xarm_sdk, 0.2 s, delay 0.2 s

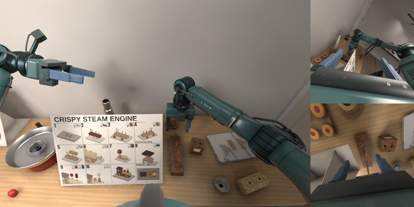R 517 -106 928, -15 5 -99, -6 -100 -4, 76. L 491 200 1212, 3 -96 -27, -91 -14 39, 110. Base. Head -1 41. Camera 114 -1 1430, 75 -1 -66, -2 -100 0
right.set_servo_cartesian([517.4, -106.0, 927.8, -177.9, 8.7, -3.3])
right.set_gripper_position(587)
left.set_servo_cartesian([490.7, 199.5, 1211.6, 124.7, -61.6, -29.6])
left.set_gripper_position(850)
base.move(0.0, 0.0, 0.0)
head.move(-1.0, 41.1)

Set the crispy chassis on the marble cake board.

right.set_servo_cartesian([508.2, -108.7, 901.6, -180.0, 11.1, -3.7])
left.set_servo_cartesian([490.6, 199.3, 1211.7, 124.6, -61.6, -29.6])
base.move(-0.2, 0.1, 0.0)
